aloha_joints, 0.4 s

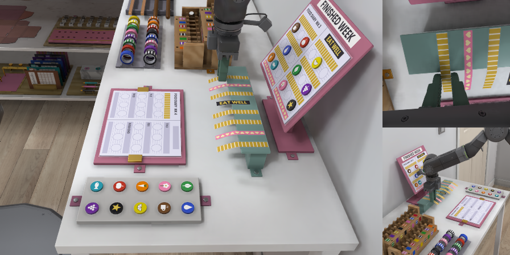R joints -15 63 52 0 65 23, 723 106 80, 0 0 -100, -14 -99 0, 15. Torso joints 479. Camera 482 -629 564, 17 73 -66, 98 -18 5
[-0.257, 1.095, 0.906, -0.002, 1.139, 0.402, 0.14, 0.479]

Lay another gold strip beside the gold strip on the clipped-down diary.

[-0.258, 1.053, 0.921, 0.002, 1.164, 0.481, 0.09, 0.479]
